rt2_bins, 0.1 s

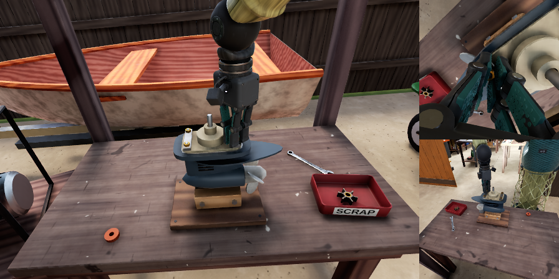R 681 -281 255, 0 0 -100, 67 74 0, 7. Base. Camera 236 -330 553, 80 20 -56, 20 -98 -7

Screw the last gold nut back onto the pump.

0 128 128 128 128 128 86 255 128 128 128
